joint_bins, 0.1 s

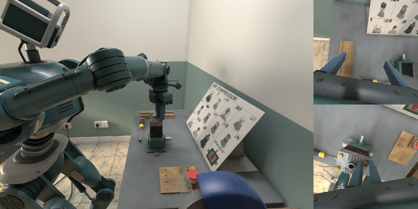R joints 111 3 -108 75 -65 80 34, 478 36 178, 0 0 -100, 53 -85 0, 17. L joints 91 72 -78 116 -101 76 34, 490 309 213, 49 -9 -87, -18 -98 0, 98. Torso joints 393. Base. Camera 432 -598 497, 4 92 -38, 100 -5 -1

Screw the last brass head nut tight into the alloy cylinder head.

125 129 133 128 123 132 85 40 128 128 128 128 128 128 128 228 128 128 128 128
